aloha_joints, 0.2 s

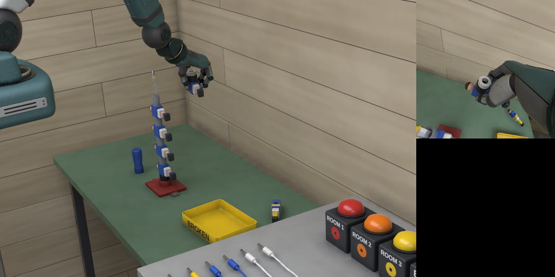R joints -15 47 110 -20 36, 624 183 1026, 10 39 -91, 97 -23 0, 17, tips 15 29 124, 22 61 125, 4 62 125. Torso joints 832. Base. Camera -279 -1469 1600, 46 81 -37, 85 -52 -8
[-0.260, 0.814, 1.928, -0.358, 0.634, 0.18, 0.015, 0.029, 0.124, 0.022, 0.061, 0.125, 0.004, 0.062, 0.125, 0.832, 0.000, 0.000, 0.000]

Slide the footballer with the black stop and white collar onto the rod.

[-0.306, 0.677, 2.001, -0.284, 0.630, 0.02, 0.017, 0.046, 0.119, 0.021, 0.051, 0.122, 0.004, 0.057, 0.123, 0.832, 0.000, 0.000, 0.000]
